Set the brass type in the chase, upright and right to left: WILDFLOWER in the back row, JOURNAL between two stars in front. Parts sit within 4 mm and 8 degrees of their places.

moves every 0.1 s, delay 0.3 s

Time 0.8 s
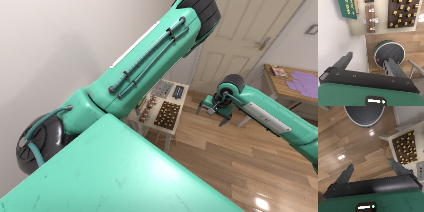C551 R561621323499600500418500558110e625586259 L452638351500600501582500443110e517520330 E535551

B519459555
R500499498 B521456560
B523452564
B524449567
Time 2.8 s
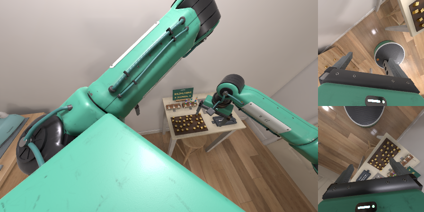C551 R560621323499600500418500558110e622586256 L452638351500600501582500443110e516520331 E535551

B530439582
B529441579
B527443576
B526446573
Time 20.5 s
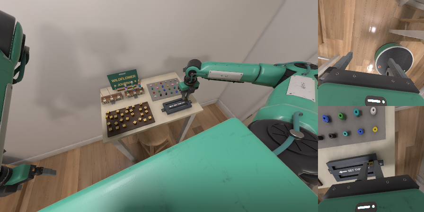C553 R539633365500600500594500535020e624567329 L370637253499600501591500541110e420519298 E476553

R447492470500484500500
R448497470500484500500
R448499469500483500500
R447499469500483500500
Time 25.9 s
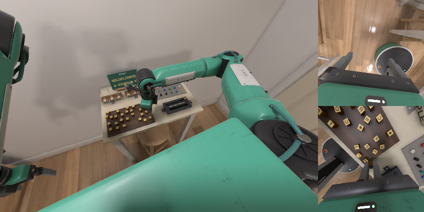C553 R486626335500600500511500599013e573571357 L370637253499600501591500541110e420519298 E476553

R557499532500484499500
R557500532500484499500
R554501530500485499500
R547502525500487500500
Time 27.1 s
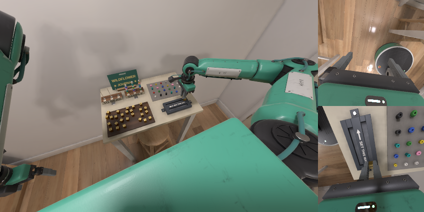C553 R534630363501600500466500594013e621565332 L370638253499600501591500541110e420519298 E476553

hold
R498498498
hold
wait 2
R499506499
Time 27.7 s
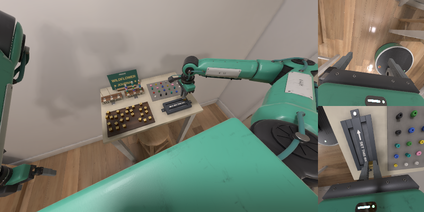C553 R534630363501600500466500594013e621565332 L370638253499600501591500541110e420519298 E476553

R499512499
R499514499
R499510499
R500508499
R501507500e500499501
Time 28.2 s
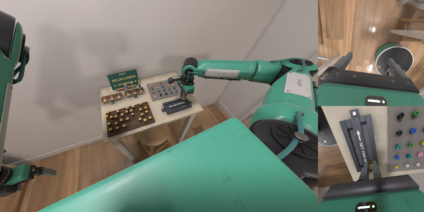C553 R534632363501600500466500594013e621566333 L370638253499600501591500541110e420519298 E476553

R502505500
R502502500
hold
hold
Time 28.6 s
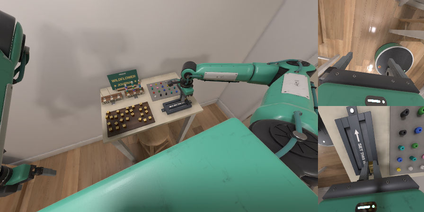C553 R534637363501600500466500594013e620566333 L370637253499600501591500541110e420519298 E476553

hold
R501500499500500500510
R501500499500500500507
hold
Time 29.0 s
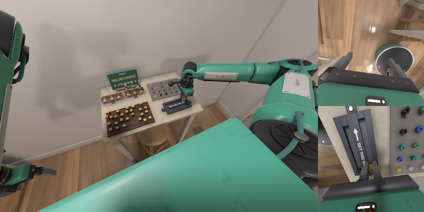C553 R535637363500600500466500594013e621566333 L370637253499600501591500541110e420519298 E476553

hold
R499493499
R499483499
R492479498501495500500
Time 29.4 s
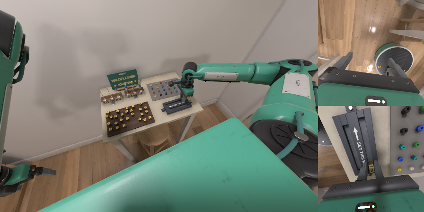C553 R535637363500600500466500594020e621566332 L370637253499600501591500541110e420519298 E476553

R480483494500486500500
R464488491500476500500
R450489488500466500500
R442491486500461500500e451500535
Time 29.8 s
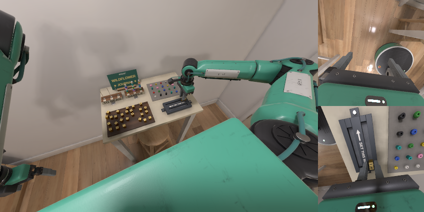C553 R533631363500600501461500592020e621565333 L370637253499600501591500541110e420519298 E476553

R439493486500459500500
R440496486500460500500
R440498485500459500500
R440499485500459500500
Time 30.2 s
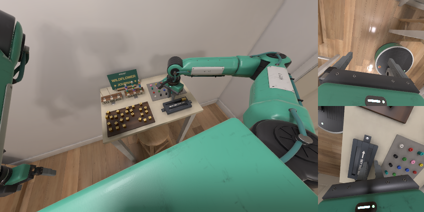C553 R509627357500600501418500557020e601565347 L370637253499600501591500541110e420519298 E476553

R440499486500460500500
R440499486499459500500
R441499486500460500500e437499510
R440499486500459500500e438496507
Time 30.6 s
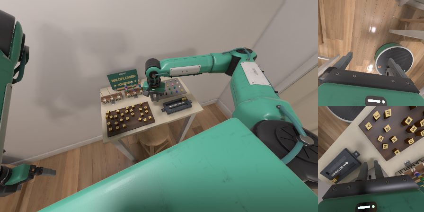C553 R487627352501600500400500508020e583566355 L370637253499600501591500541110e420519298 E476553

R440499486500459501500
R441501486500459500500
R441499486500459500500
R441501486500460500500
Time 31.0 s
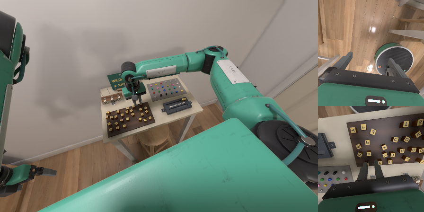C553 R459627346501600500416501445020e550566360 L371637253499600501591500541110e421519298 E476553

R441502486500460501500
R446503487500463501500
R457502490500470501500
R473503494500480501500
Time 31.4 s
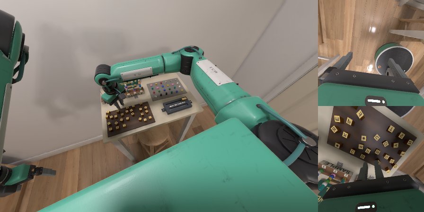C553 R437628341501600500454501411020e531566358 L371637253499600501591500541110e421518298 E476553

R489507498
R499508500500498500500
hold
hold
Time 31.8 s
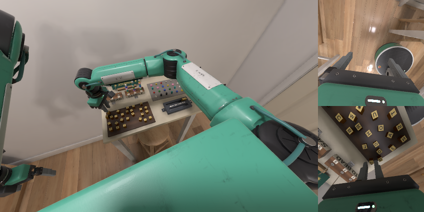C553 R421629337500600500491500400020e513566352 L371637253500600501591500541110e421519298 E476553

hold
hold
hold
R503500500
hold
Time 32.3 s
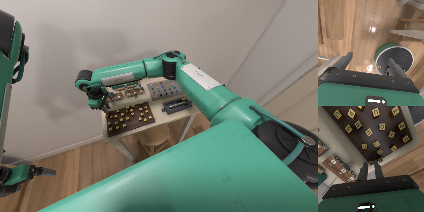C553 R421631337501600500491500400020e512568351 L371637253500600501591500541110e421519298 E476553

hold
hold
R501502499
R501505499
R501509499
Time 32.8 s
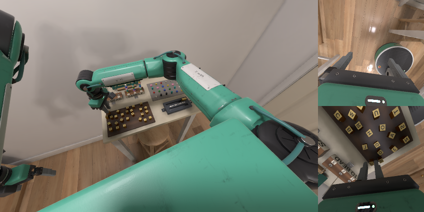C553 R422631337501600500491500400020e513568352 L371637253500600501591500541110e421518298 E476553

R501510499
R501509499
R501505499
hold
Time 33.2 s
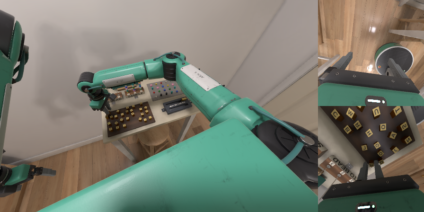C553 R422635337501600500491500400020e513570351 L371637253500600501591500541110e421519298 E476553

hold
R501499500
hold
R501499500500500500480
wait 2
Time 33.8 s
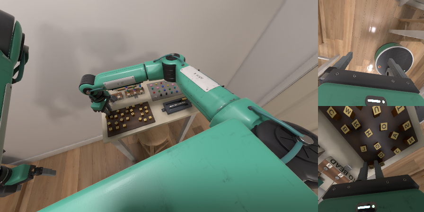C553 R422637337501600500491500400020e513571351 L371637253500600501591500541110e421519298 E476553

hold
R501498499
R501493499
R501487499
R501480499
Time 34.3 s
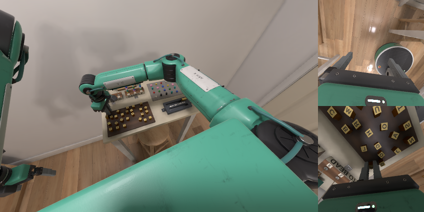C553 R422637337501600500491500400013e513570351 L371637253500600501591500541110e421518298 E476553

R503476500500502501500
R515482503500511501500
R530491506500521500500
R547494510500532500500
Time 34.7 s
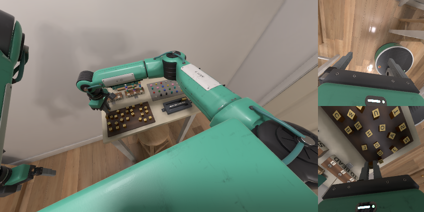C553 R422629337500600500490500401013e514567352 L371637253500600501591500541110e421519298 E476553

R560494513500541500500
R565495513500545500500
R567497513500547500500
R566499513500546500500
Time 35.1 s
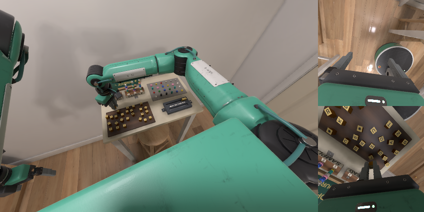C553 R436627340500600500457500410013e524566356 L371637253500600501591500541110e421519298 E476553

R566500513500546499500
R566500513500547499500
R566499513500547500500
R564499513500546500500
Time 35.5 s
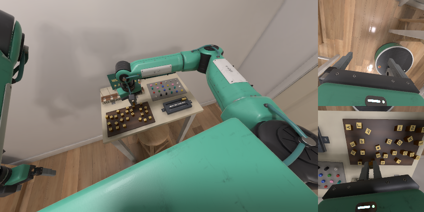C553 R463626346499600500411500455013e551566360 L371637253500600501591500541110e421518298 E476553

R564499513500546500500
R564499513500546499500e563496477
R565499513500546499500e562496472
R564500512500546500500e558496468
